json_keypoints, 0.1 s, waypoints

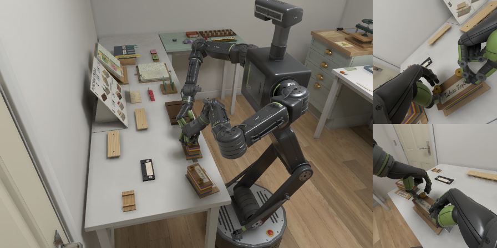R 370 -63 79, -30 65 -70, 90 43 2, 0, tips 16 40 123, 23 50 125, 5 45 121, -10 41 61, -21 40 55. L 399 30 81, 1 0 -100, -100 6 0, 26, tips 15 -26 124, 24 -67 125, 6 -68 125, -10 -40 66, -22 -39 60. Base. Camera 636 999 927, -18 -78 -60, -98 21 1
{"right": {"points": [406.3, -140.2, 163.5, 361.4, -66.9, 79.2, 379.4, -58.2, 79.5], "thumb": [16.1, 40.4, 123.3], "index": [23.3, 50.4, 125.3], "middle": [5.3, 45.2, 120.8], "ring": [-9.9, 40.9, 60.9], "little": [-21.4, 40.4, 54.9]}, "left": {"points": [398.6, 29.8, 200.9, 376.3, 31.5, 80.8, 422.2, 28.9, 81.0], "thumb": [14.9, -26.4, 124.3], "index": [23.8, -67.4, 125.2], "middle": [6.1, -67.6, 125.1], "ring": [-9.9, -40.5, 65.9], "little": [-21.5, -38.7, 59.8]}, "base": [0.0, 0.0, 0.000]}

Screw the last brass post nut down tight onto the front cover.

{"right": {"points": [403.7, -141.8, 149.8, 357.0, -69.7, 65.4, 375.9, -60.5, 65.4], "thumb": [16.5, 44.6, 122.4], "index": [22.7, 48.4, 124.6], "middle": [6.0, 48.7, 124.0], "ring": [-10.1, 40.3, 61.6], "little": [-21.0, 40.3, 54.7]}, "left": {"points": [398.7, 27.2, 200.9, 376.8, 25.4, 80.8, 421.6, 32.3, 81.1], "thumb": [15.8, -26.1, 124.3], "index": [23.8, -67.5, 125.2], "middle": [6.0, -66.7, 125.1], "ring": [-10.0, -40.4, 65.5], "little": [-21.3, -38.7, 59.8]}, "base": [-0.2, -0.1, 0.000]}
